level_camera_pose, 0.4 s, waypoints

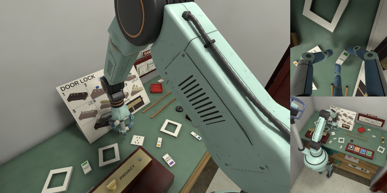R -138 511 418, 4 99 -13, -29 13 95, 47, tips 0 -26 145, 31 15 146, -31 15 146. Base. Camera 547, -4 60 80, 100 6 0
R466628355504599487471513595047t500500500i500500500m500500500 B500500500

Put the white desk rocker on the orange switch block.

R483618360501599487488513598032t500499500i493499499m507499498
